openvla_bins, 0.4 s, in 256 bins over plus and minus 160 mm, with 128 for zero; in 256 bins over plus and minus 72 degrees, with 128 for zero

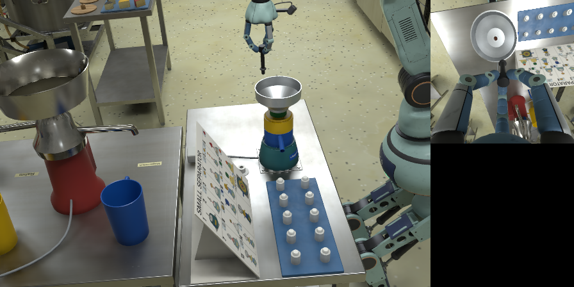R 145 -295 1447, 8 81 58, -58 51 -63, 16, tips 0 -14 146, 15 8 146, -14 8 146. Base. Camera 1063, -9 -81 -58

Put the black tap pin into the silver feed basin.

161 127 145 127 122 124 2 128 128 128 128 128 128 128 128 128 128 128 128
